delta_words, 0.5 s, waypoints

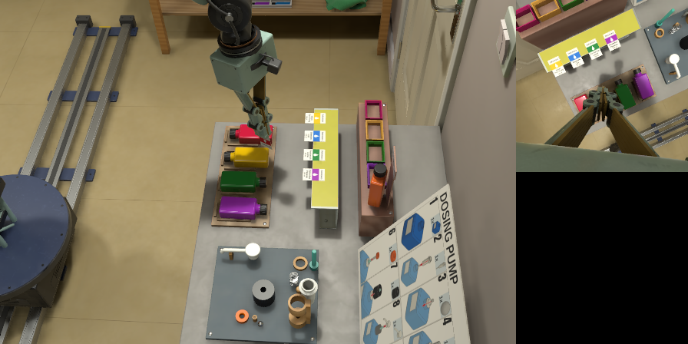R -59 1070 936, 12 99 -9, -61 0 -79, 0. Camera 1204, -5 80 60, 100 6 0

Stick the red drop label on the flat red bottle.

R left 25 down 23 away 61 tipaway 3 cw 45 tipleft 14
